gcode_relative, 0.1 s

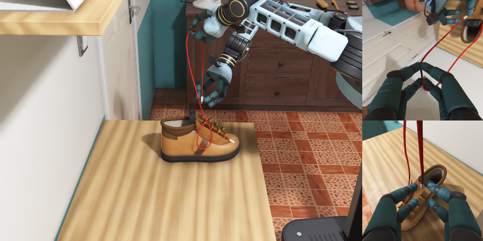R 596 -42 203, 55 50 -67, 67 -74 0, 18, tips 18 -17 131, 19 17 131, -19 17 131, -19 -17 131. L 633 -13 444, 47 -67 -58, 21 72 -66, 0, tips 18 3 132, 19 -8 132, -19 -5 132, -19 5 132. Base. Camera 798 1208 875, -8 -85 -51, -100 10 0

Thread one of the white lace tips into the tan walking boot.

T1 G91 G1 X0.0 Y0.0 Z0.0 A0.0 B0.0 C0.0 S15.5
T1 M100 (thumb) 0.0 2.5 0.0
T1 M100 (index) 0.0 -2.5 0.0
T1 M100 (middle) 0.0 -3.0 0.0
T1 M100 (ring) 0.0 3.0 0.0
